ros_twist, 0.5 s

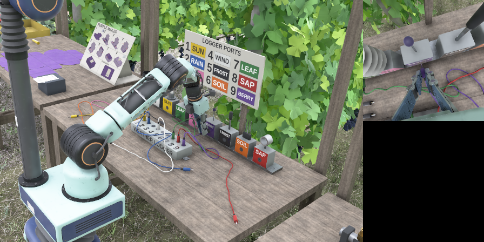R 713 195 55, 32 -1 -95, -2 -100 0, 11. Base. Camera -454 -942 922, 60 66 -45, 75 -65 5

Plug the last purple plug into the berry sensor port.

twist: {linear: {x: 0.051, y: -0.003, z: 0.005}, angular: {x: 0.00, y: -0.06, z: -0.01}}
gripper: {position: 0.000}
cmd_vel: {linear: {x: 0.000, y: 0.000}, angular: {z: 0.000}}
